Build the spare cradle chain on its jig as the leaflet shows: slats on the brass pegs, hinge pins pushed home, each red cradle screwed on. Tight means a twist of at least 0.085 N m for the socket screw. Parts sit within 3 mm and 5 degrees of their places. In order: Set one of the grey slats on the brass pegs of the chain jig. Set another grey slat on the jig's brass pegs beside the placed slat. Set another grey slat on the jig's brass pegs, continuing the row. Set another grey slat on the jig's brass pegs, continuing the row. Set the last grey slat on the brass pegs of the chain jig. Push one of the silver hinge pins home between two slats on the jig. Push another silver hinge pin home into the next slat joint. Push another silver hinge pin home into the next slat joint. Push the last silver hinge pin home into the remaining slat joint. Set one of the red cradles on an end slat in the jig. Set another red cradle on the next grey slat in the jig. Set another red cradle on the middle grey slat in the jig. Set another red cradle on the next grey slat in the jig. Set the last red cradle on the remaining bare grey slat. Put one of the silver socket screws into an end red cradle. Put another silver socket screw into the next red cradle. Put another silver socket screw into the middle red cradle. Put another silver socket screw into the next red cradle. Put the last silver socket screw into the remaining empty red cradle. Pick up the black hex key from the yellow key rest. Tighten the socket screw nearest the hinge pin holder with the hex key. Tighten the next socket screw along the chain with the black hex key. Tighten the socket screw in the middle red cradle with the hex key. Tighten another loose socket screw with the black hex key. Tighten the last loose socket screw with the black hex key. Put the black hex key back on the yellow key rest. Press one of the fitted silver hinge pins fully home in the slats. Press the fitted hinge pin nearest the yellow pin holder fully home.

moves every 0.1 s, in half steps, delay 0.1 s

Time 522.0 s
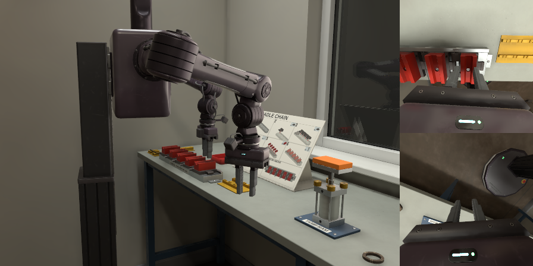C510 R527587495500600500415500553026e480496443 L506596641500600500536500407032e462505697

L506498487498518499500
L499498496498508499500
hold
hold
hold
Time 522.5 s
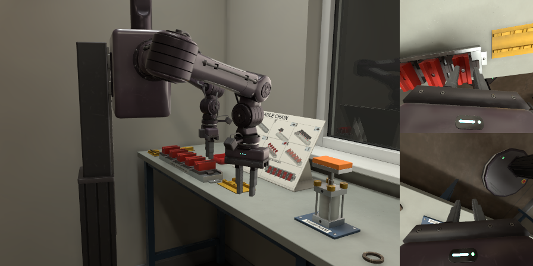C510 R527587495500600500415500553026e480496443 L508596638500600500524500403032e468502695

hold
hold
L497500503
hold
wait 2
B498502505
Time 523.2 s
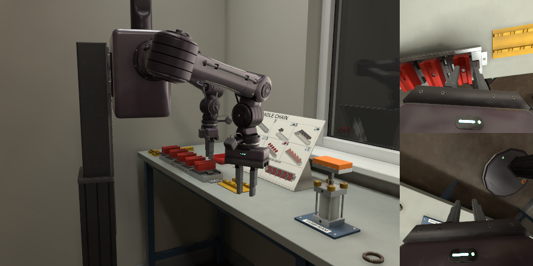C510 R527587495500600500415500553026e480496443 L508596639500600500524500403032e468502695

B492507519
L497500501 B483513536
B476518550
B473520557
B474520554
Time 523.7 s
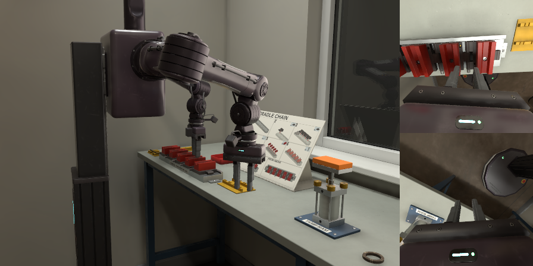C510 R526587510500600500409500542026e484496451 L490596651500600500536500407032e447502701

B479516543
B488509526
hold
hold
hold
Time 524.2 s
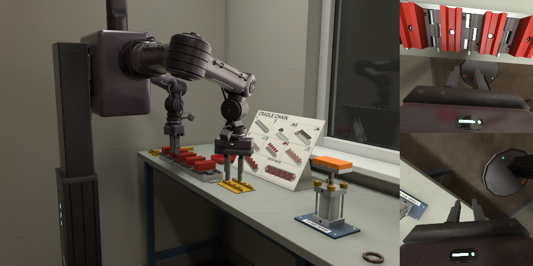C510 R522587524500600500405500531026e489496463 L471596660500600500546499411032e419502705

hold
L489498503
hold
hold
hold
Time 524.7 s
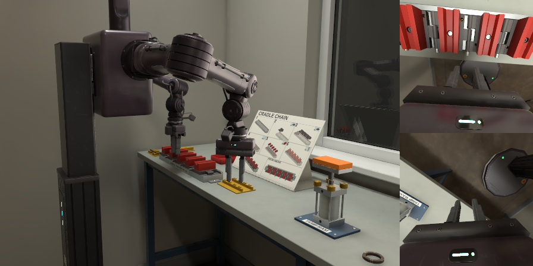C510 R523587524500600500405500532026e489496462 L471596660500600500546500411032e419502705

hold
hold
L498508499500500500468
L496518501
L496530499
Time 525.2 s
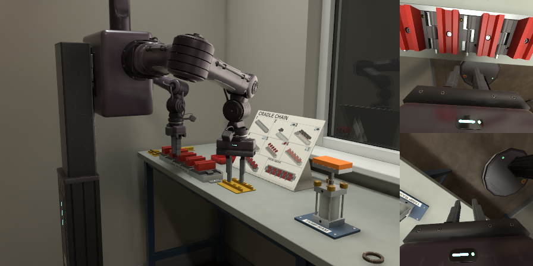C510 R523587524500600500405500532026e489496463 L472598660500600500546500411032e420503705

L500538500
L500534500
L497522501
L498510499
hold
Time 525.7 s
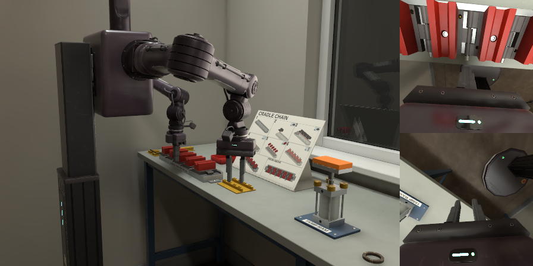C510 R523587524500600500405500532026e489496463 L472606660500600500546500411000e421506704

hold
hold
L497502501500498500500
L497506501
L497510501
L500510500
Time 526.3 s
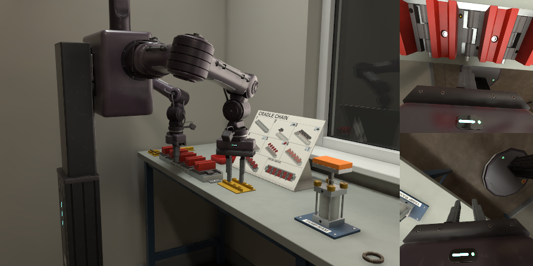C510 R523587524500600500405500532026e489496463 L472607660500600500547500412000e421507704

L500510500
L497510501
L497510501503500499500
L499510502
L499510502
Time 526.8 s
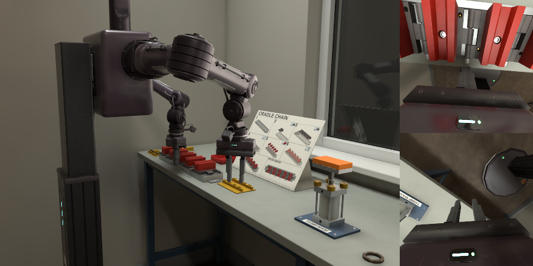C510 R523587524500600500405500532026e489496463 L472610660500600501547501412000e422508704

L499510502
L499508502
L503504503
L505500504
L505498504
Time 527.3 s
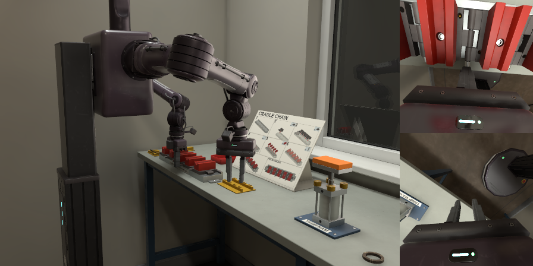C510 R523587524500600500405500532026e489496463 L473612660500600501547501412000e423509703

L505498504
L507498504
hold
L498498499
L496498499
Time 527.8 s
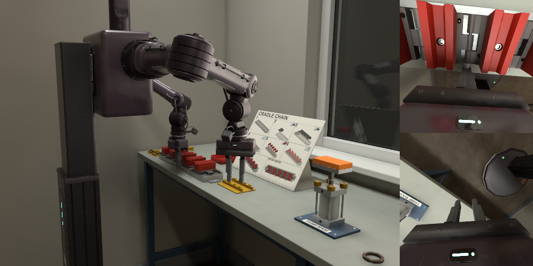C510 R523587524500600500405500532026e489496463 L474612661500600501547501411000e424509703

hold
hold
hold
hold
L496484501
L498468499
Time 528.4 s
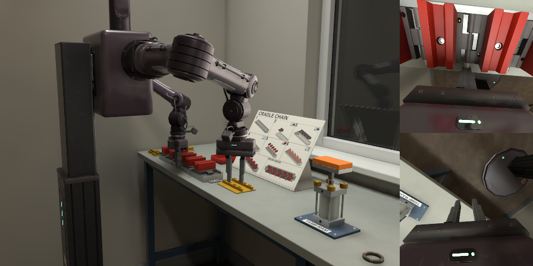C510 R523587524500600500405500532026e489496463 L474612661500600501547501412000e423509703

L501456496
L500452492
L505452476e521476498
L513456458e544472493
L523472438497500501500e566480483
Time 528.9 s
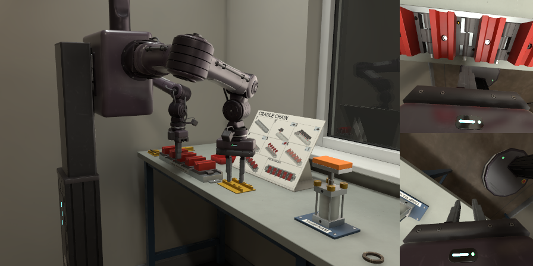C510 R523587524500600500405500532026e489496463 L474602659500600501547500412000e424505704

L528494425e580496473
L523522432
L515540450
L506540473
L500528492
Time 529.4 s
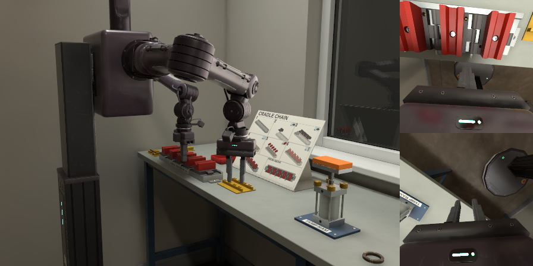C510 R523587523500600500405500532026e489496463 L481601642499600500547500412000e442505697

L496514499
hold
hold
L499500502
hold
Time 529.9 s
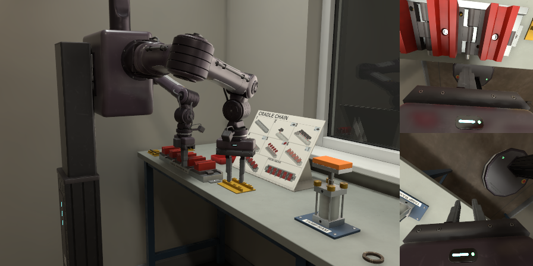C510 R523587524500600500405500532026e489496463 L481606640500600500547500412000e443508696

L497504501
L499508502
L499510502
L499510502
L499510502
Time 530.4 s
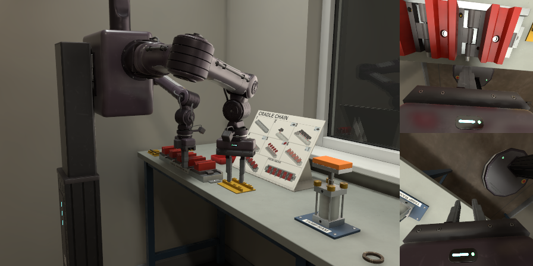C510 R523587524500600500405500532026e489496463 L482608640500600500547500412000e443509696

L499510502
L499510502
L499510502501500498500
L499510502
L501508503
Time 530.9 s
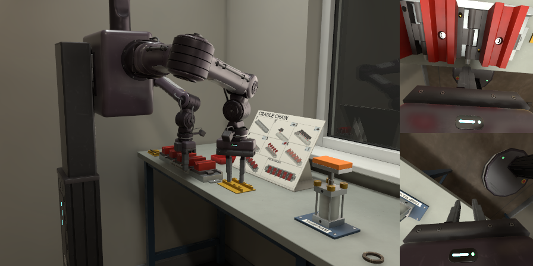C510 R523587524500600500405500532026e489496463 L482611641500600500547500412000e443510695

L503504503
L505502504
L505500504
L505498504
L506498506
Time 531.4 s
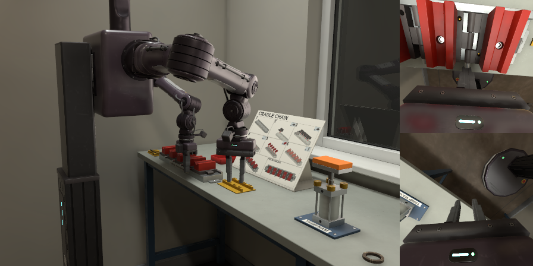C510 R523587524500600500405500532026e489496463 L484612641500600500547500412000e444511695

L505498506
L501498503
L497498501
hold
hold
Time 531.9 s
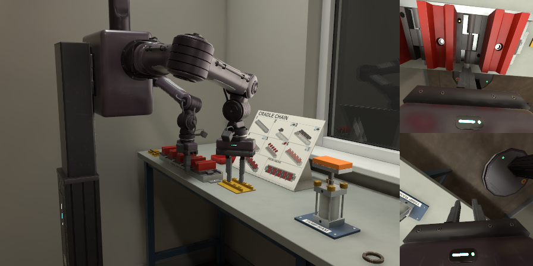C510 R523587523500600500405500532026e489496463 L484612642500600500547500412000e444511695

hold
L498500499500500500526
hold
hold
hold
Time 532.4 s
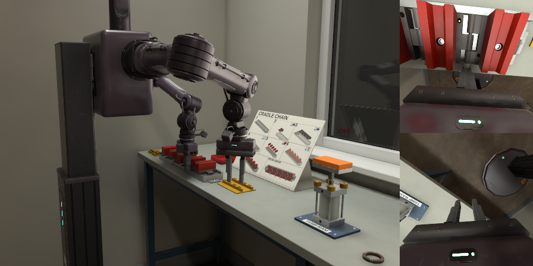C510 R523587524500600500405500532026e489496463 L484612641500600500547500412002e444511695

hold
hold
L497494501
L497476501
L496456501
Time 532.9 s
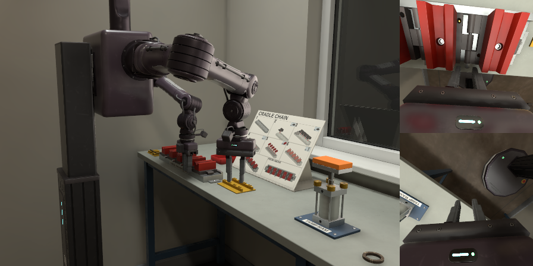C510 R523587524500600500405500532026e489496463 L484612641500600500547500412026e444511695

L492448504
L489448509
L482448517e480460517
L473448525e476444518
L465446533e460448521
